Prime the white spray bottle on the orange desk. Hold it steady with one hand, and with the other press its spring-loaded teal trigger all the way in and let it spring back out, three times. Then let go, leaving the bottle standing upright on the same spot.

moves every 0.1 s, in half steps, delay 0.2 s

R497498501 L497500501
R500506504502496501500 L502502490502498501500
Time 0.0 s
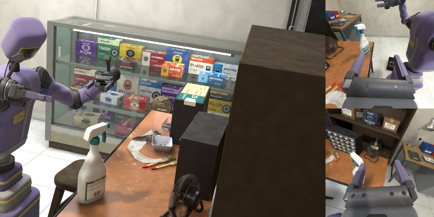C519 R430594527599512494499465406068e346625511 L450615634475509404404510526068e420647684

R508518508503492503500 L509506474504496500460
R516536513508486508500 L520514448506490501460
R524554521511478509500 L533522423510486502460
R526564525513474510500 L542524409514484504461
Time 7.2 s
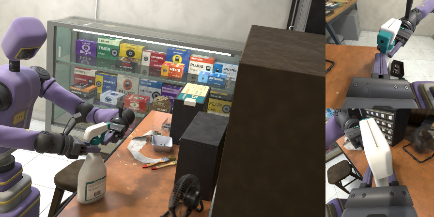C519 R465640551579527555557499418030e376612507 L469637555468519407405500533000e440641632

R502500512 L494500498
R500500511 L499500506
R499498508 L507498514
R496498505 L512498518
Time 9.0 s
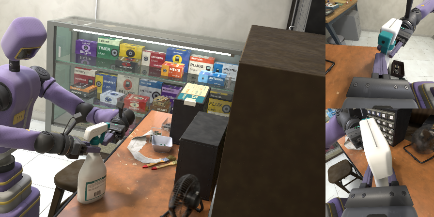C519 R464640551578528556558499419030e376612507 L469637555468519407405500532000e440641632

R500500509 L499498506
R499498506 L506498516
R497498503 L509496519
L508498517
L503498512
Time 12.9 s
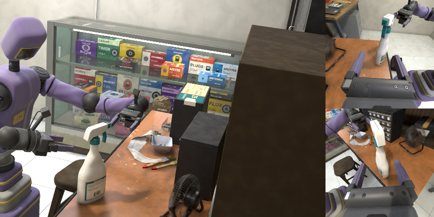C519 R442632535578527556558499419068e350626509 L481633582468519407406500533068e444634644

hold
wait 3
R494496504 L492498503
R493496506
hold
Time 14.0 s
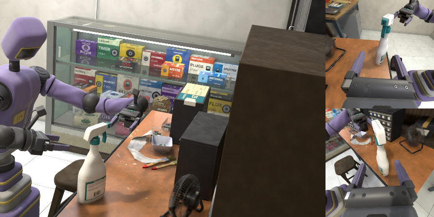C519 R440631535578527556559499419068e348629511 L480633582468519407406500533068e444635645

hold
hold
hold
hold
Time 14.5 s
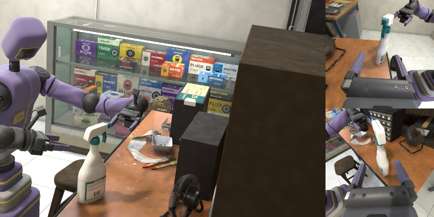C519 R440631535578527556559499419068e348629511 L480633582468519407406500533068e444635645

done
